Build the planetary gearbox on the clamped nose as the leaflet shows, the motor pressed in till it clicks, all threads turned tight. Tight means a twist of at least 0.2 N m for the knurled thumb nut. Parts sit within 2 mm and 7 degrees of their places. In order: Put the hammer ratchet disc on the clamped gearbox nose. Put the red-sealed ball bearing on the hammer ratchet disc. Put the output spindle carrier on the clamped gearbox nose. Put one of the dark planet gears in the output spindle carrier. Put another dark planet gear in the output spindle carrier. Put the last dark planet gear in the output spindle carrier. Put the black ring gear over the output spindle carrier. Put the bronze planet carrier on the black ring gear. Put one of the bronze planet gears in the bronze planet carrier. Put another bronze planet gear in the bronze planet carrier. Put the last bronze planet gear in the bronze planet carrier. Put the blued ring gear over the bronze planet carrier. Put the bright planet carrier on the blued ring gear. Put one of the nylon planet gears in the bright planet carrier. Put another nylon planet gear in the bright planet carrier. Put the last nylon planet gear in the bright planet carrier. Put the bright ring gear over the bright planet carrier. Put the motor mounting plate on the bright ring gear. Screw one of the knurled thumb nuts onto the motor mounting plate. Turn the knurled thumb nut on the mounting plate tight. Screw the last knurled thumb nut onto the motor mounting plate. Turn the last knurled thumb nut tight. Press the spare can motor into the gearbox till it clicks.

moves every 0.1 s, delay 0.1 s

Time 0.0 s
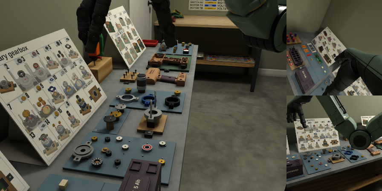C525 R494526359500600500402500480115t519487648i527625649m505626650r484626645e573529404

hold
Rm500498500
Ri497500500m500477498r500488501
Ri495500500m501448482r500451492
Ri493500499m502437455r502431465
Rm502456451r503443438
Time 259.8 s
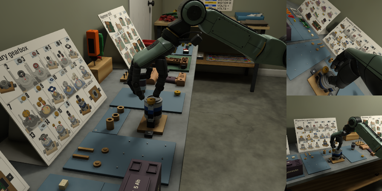C525 R504582431500600500401500487026t520534649i531579650m508578650r487548580e614555442

hold
R493500484
R489500467
R501500462
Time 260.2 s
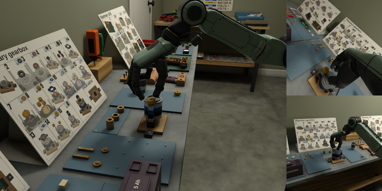C525 R502582427500600500401500487027t519533649i531579650m508578650r487548580e611554441

R516500467
R521503493t512509500
R515501523t503503499
R499500537t500501500
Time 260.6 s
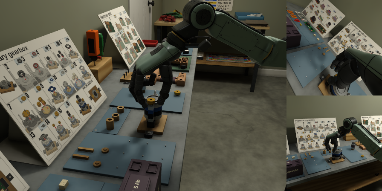C525 R507582420500600500401500487027t520534649i531579650m508580650r487548580e617555441

R485501534t499499500
R480501506
R484500476
R501500463
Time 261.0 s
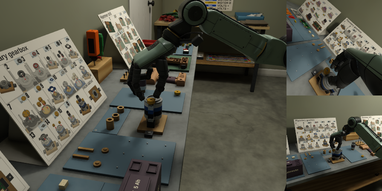C525 R502582427500600499401500487027t518532649i531579650m508578650r487548580e611554441

R517500467
R521502493t512510500
R515501523t503504500
R498500537t500501500
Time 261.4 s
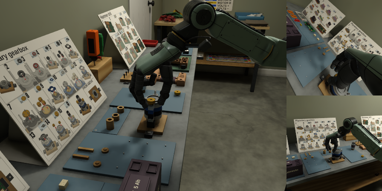C525 R508582420500600500401500487027t520534649i531579650m508581650r487548580e617555441

R485501534t499499500
R480501506
R484500476
R501500463
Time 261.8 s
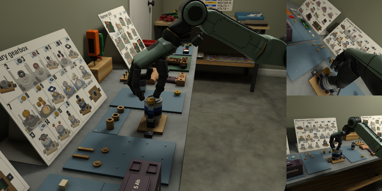C525 R502582427500600499401500487027t518533649i531579650m508578650r487548580e611554441

R517499466
R521501492t513509500
R515501523t504504500
R499500537t500501500
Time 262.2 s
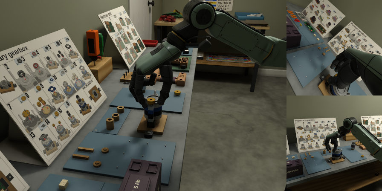C525 R507582420500600500401500487027t520534649i531579650m508580650r487548580e617555441

R485502534
R480502506
R484500476
R501499463
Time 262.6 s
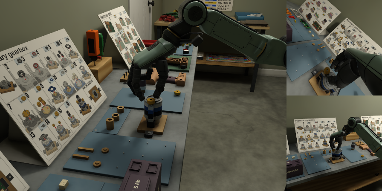C525 R502583427500600499401500487026t518533649i531579650m508578650r487548580e611554441

R517499466
R521501492t513509500
R515501523t504503499
R498500537t500501500
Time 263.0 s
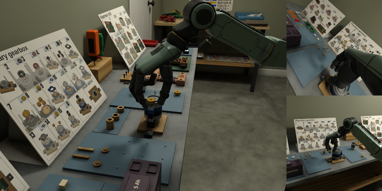C525 R508582420500600500401500487026t520534649i531579650m508580650r487548580e617555441

R486502535t499499500
R491502508
R501500481501498500500
R505499479501486500500
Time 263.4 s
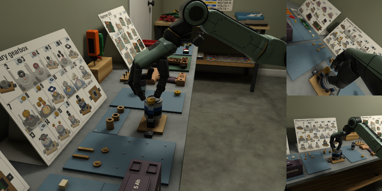C525 R504582428500600499401500487026t520534649i531579650m508578650r487548580e615555441

R503499492500474500500
R500501501499476500500
R498503503499488500500
R498503501
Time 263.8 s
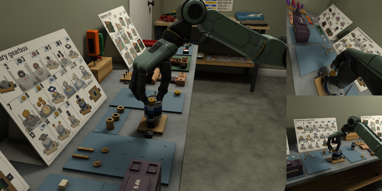C525 R506583424500600500409500458026t520533649i531579650m508578650r487548580e612554442

R500502499
R501502499500500500500
hold
hold
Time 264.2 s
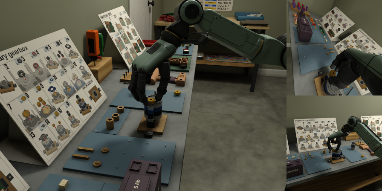C525 R505583424500600500409500457026t519533649i531579650m508578650r487548580e611554442

Rt500503500i500497500m500497500
Rt500504500i500495500m500495500
Rt500505500i500495500m500495500
Rt500505500i500495500m500495500
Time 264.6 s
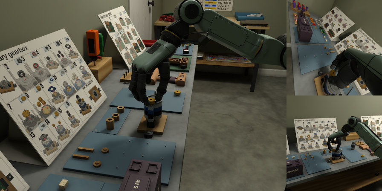C525 R505583424500600500409500458021t519535649i531575650m508575650r487548580e611554442

Rt501500500i500497500m501500500
Rt501507498i499497499m500497499r500500499
Rr500500497
hold
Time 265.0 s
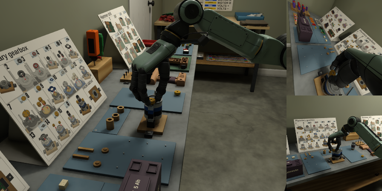C525 R505583424500600500409500458017t519537648i531573650m508573650r487548579e611554442

Rm500497499r500501497
Rt501507499i500497499
R500501500500506500500t501509498i500495499m500496498r500500498
R500501500500518500500t501510498m500495498
R500501500500526500500t502511497i499494498m499494497r500500498
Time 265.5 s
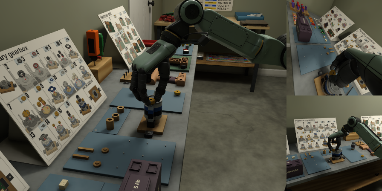C525 R505583424500600500407500464016t519538648i531572650m508573650r487549575e613554442

R501501500500529500500
R501501500500529500500t504513497i498494498m499493498
R500501500501529500500
R500501500501529500500t505514496i498493498m500492497r500501499
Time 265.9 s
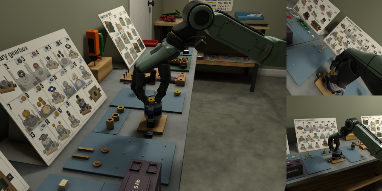C525 R505583424500600499400501506015t517538648i531572650m508573650r487549574e615555440

R500501500501529500500t506515495i498492497m500491496
R500501500500522500500t507517495r500500499
R500500499500511500500
R501500500t508519495i499492498m499488495r500500499
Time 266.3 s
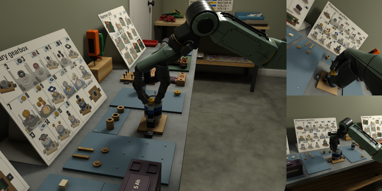C525 R505583423500600499409500541015t517538648i530571649m508574650r487550573e613554437

hold
Rt504520494i499491497m499486494r500501498
Rt501510497i499496498m499493497r500500499
Rt499500500i499500500m500499500r500500501
Rt500499500i499501500m500501500
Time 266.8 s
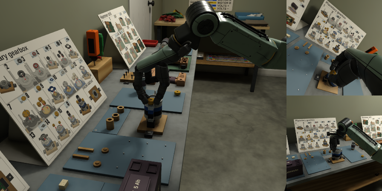C525 R505583423500600500409500542015t520539648i531571649m508575650r487550571e613554437

Rt500499500i500501500
Rt500499500m500501500
Rt500499500i500501500
Rt500496500i500504500m500504500
Rm500504499
hold
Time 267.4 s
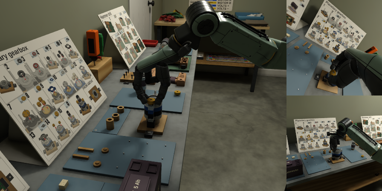C525 R506583424500600500409500542025t519534649i531576650m508580650r487550572e613554437

Ri500502500m500501500r500499503
R499500500500492500500m500499500r500498505
R500500500500479500500r500499505
R501500500500470500500i500501500r500500504
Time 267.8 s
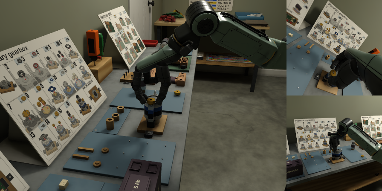C525 R505583423500600500404500528027t519533649i531578650m509580650r487548577e614555438

R500499500500468500500r500500502
R500500501500468500500
R500500500499468501500r500500501
R500500499499472501500
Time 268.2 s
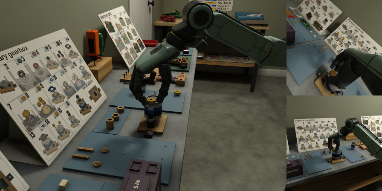C525 R506583424500600500402500479027t519533649i531579650m509580650r487548579e615555441

R501500498499477500500
R502500498500485500500
hold
hold
